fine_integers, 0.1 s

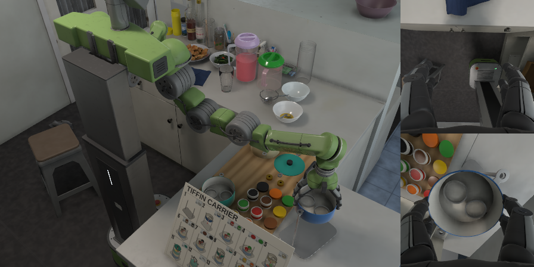R 116 -794 203, 1 0 -100, 52 -85 0, 124, tips 18 -73 146, 18 67 147, -18 67 147, -18 -72 146. L 459 263 151, 0 0 -100, 0 -100 0, 126, tips 18 74 147, 18 -74 147, -18 -74 147, -18 74 147. Base. Camera -746 -1049 1253, 56 50 -66, 64 -77 -5
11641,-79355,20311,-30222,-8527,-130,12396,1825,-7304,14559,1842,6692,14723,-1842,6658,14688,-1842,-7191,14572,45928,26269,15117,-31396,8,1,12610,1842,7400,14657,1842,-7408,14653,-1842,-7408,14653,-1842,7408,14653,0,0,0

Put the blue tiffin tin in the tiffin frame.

11616,-79444,19911,-30271,-8552,-137,10923,1745,-5512,14985,1842,2743,15027,-1742,2561,14887,-1742,-2647,15069,45953,26286,15106,-31390,6,-11,12610,1842,7400,14657,1842,-7408,14653,-1842,-7408,14653,-1842,7408,14654,0,1,-4
